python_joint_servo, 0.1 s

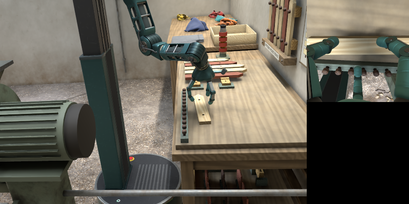R joints 40 12 85 40 -105 84, 395 -171 847, 0 1 -100, -44 -90 0, 81, tips 0 -49 153, 42 24 153, -42 24 153. Torso joints 772. Base. Camera 347 -1400 1401, -13 90 -42, 99 11 -9
arm.servo_j([0.693, 0.211, 1.484, 0.704, -1.824, 1.473])
arm.gripper.move(0.081)
arm.move_thumb(0.000, -0.049, 0.153)
arm.move_index(0.042, 0.024, 0.153)
arm.move_middle(-0.042, 0.024, 0.153)
torso.move(0.772)
base.move(0.000, 0.000, 0.000)

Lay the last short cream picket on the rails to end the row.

arm.servo_j([0.692, 0.213, 1.444, 0.697, -1.794, 1.447])
arm.move_thumb(0.000, -0.050, 0.153)
arm.move_middle(-0.043, 0.024, 0.153)
